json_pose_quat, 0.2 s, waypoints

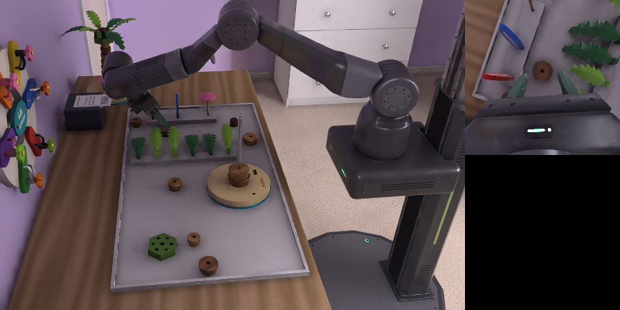R 671 -223 64, -45 -20 -87, -41 91 0, 63. Base. Camera 625 1091 838, -11 -81 -57, -99 12 2
{"arm": {"position": [0.671, -0.223, 0.064], "rotation": [0.252, 0.202, -0.945, 0.052], "gripper": 0.063}, "base": [0.000, 0.000, 0.000]}

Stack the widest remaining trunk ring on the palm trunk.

{"arm": {"position": [0.657, -0.230, 0.036]}, "base": [-0.001, 0.000, 0.000]}
